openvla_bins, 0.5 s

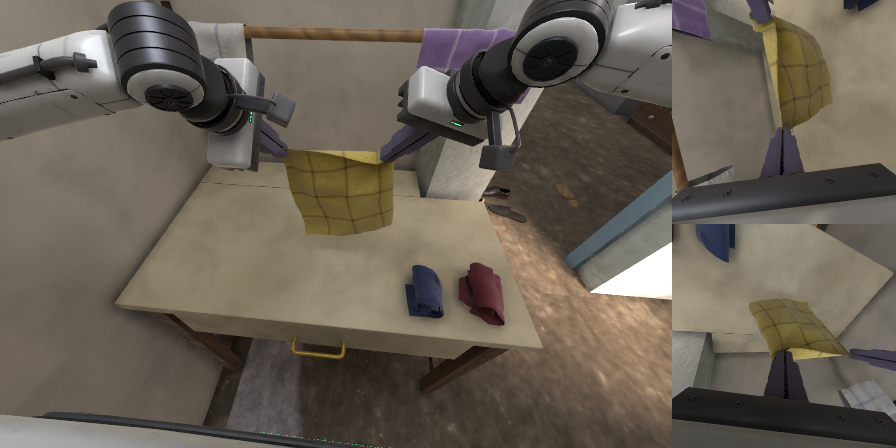R 96 -127 453, -36 13 93, -93 -15 -34, 2. L -106 -138 468, 16 0 99, -8 100 2, 2. Base. Head 6 49. Camera 1358, 0 -66 -75

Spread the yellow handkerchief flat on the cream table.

128 100 163 118 128 127 10 128 100 162 128 125 128 0 128 128 128 128 128
